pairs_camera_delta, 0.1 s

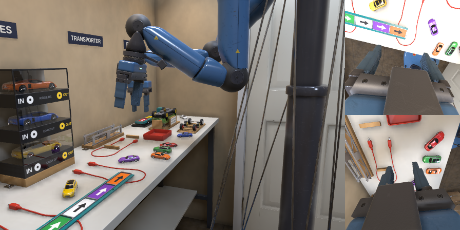R -141 -26 1163, 1 98 19, 96 4 -27, 46. L -136 -38 811, -16 97 17, 31 -11 94, 94. Base. Camera 356, -1 -98 -19

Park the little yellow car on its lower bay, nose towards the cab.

R: position x=+2 y=-1 z=-1 rotation rx=+0.1 ry=+0.0 rz=+0.1 | L: position x=+2 y=-1 z=-1 rotation rx=+0.1 ry=+0.0 rz=+0.1 | base forward=+10 left=+54 turn_left=+6.8
